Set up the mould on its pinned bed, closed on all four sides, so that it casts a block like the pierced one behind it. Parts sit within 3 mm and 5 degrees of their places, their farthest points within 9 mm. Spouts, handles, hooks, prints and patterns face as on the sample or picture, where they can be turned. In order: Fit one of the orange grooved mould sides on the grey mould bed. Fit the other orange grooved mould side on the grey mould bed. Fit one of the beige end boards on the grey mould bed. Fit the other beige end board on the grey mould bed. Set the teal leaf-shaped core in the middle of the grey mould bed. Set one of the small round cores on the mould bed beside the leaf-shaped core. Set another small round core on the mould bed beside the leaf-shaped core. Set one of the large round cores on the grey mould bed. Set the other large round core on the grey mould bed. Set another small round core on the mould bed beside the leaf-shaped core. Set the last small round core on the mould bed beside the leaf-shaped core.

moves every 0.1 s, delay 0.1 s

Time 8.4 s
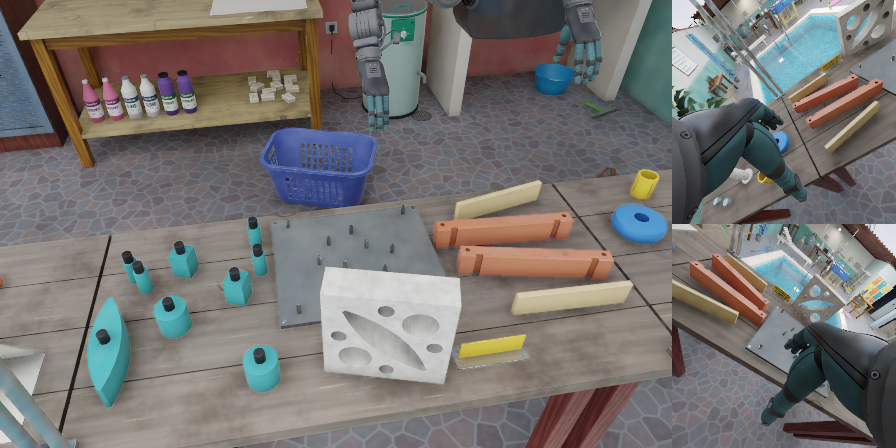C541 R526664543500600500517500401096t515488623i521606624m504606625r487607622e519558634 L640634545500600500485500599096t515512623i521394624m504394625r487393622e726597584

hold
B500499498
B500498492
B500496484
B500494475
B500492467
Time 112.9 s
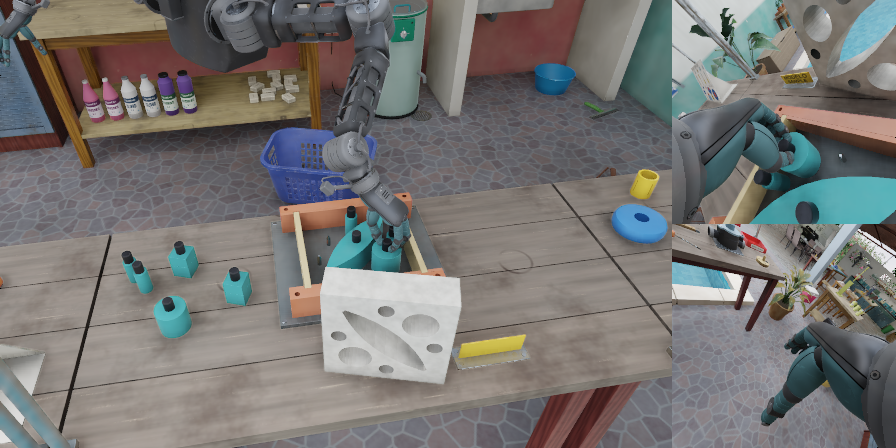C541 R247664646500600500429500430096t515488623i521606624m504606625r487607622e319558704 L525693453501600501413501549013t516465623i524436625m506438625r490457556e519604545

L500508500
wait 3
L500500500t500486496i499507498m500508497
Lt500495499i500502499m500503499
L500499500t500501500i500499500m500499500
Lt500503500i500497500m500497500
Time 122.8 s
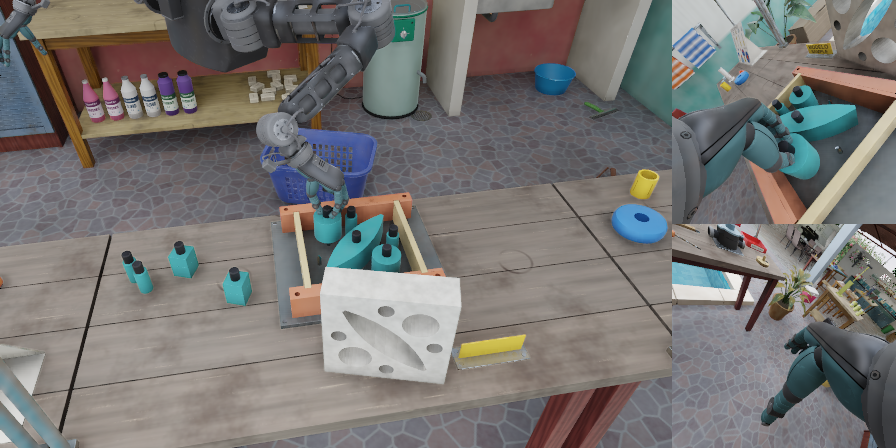C541 R247664646500600500429500430096t515488623i521606624m504606625r487607622e319558704 L492687477499600501402499518013t515468624i524440625m506439625r490457556e520606547

L500498499
hold
hold
L500502499
L501506499
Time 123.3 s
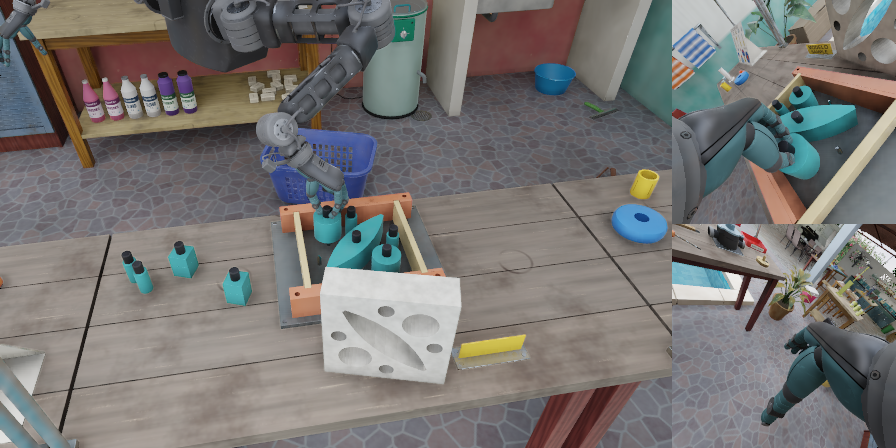C541 R247664646500600500429500430096t515488623i521606624m504606625r487607622e319558704 L492687477499600501402499518013t515468624i524440625m506439625r490457556e520606547

L501509499
L500510499
L500511500
L500511500
L500509500
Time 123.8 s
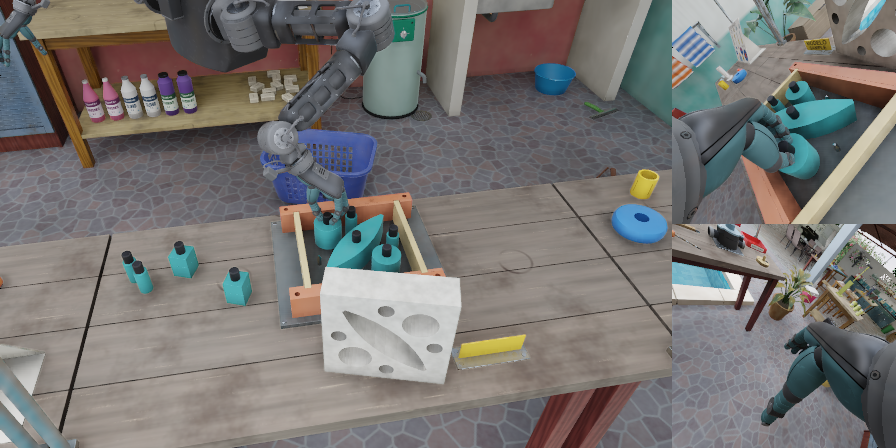C541 R247664646500600500429500430096t515488623i521606624m504606625r487607622e319558704 L492693476500600501402499518013t515468624i524440625m506439625r490457556e519606544

L500506499
L500502499
hold
hold
L500500500t502489497i499507498m500504499
L500499500t500501500i500501500m500501500
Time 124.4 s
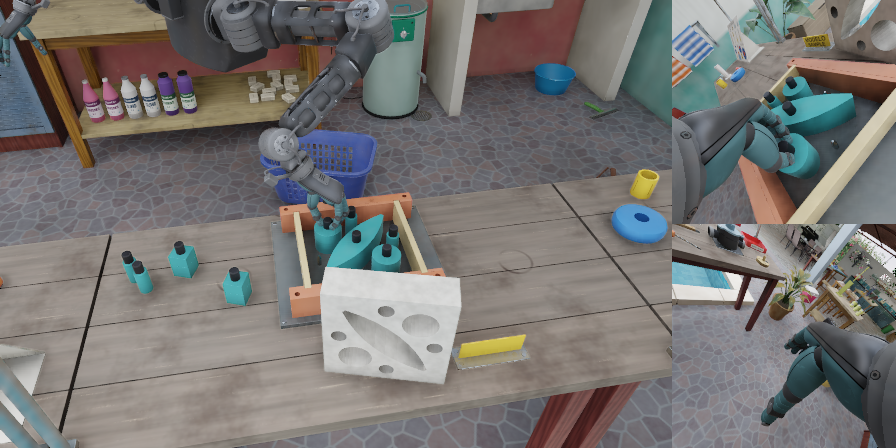C541 R248664646500600500429500430096t515488623i521606624m504606625r487607622e319558704 L492696476500600501402499518014t515469624i524439626m506439625r490457556e519606543

Lt500502500i500498500m500498500
Lt500504500i500496500m500496500
Lt500509500i500489500m500489500r500501502
Lt500510500i500488500m500487500r500502506
Lt500507500i499492500m500492500r500503507
Lm500498500r500502506
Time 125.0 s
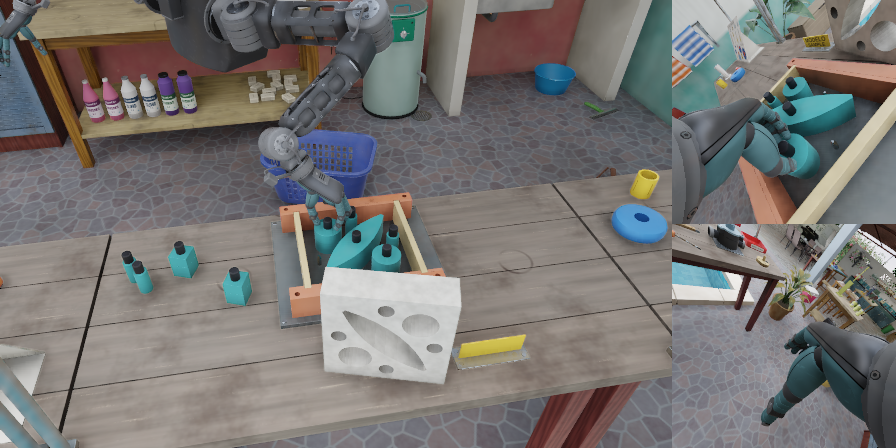C541 R247664646500600500429500430096t515488623i521606624m504606625r487607622e319558704 L492696476499600501402499518037t515479625i524427626m506426625r490459561e519606543

L500498500r500501505
L500487499500500499500r500500503
L496477498
L480476494500504500500e500503498
L464480489500509500500e496507486
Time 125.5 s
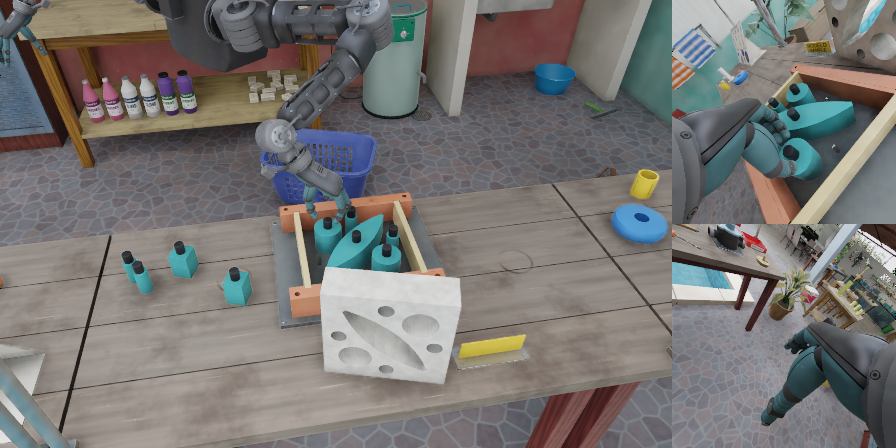C541 R248664646500600500429500430096t515488623i521606624m504606625r487607622e319558704 L489688475500600501402500521037t515480625i523427626m506427625r490460566e519606544

L456489486500514500500e491506476
L455497485500517500500e489505473
L455501486500518500500e488507473
L455502486500518500500
L455502485500519500500
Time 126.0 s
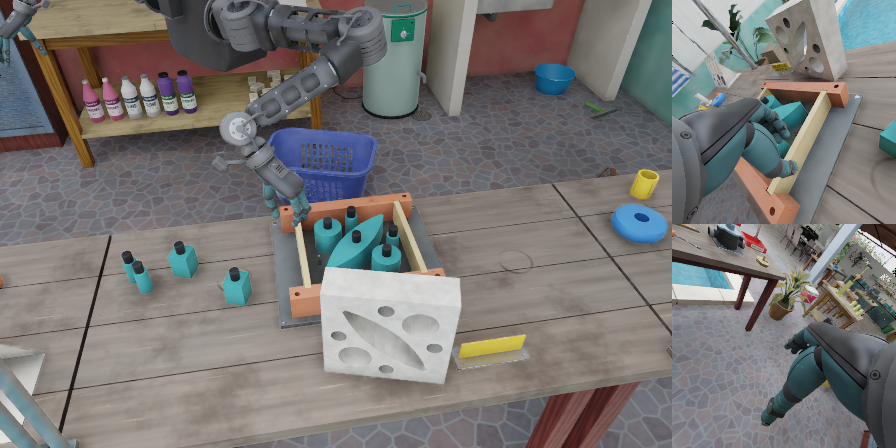C541 R248664646500600500429500430096t515488623i521606624m504606625r487607622e319558704 L465685468501600501413501549037t515480625i523427626m506427625r490460566e513610530

L455502485500519500500
L455502486500519500500
L456501486500518500500
L456502486500518501500
L455502486500519501500
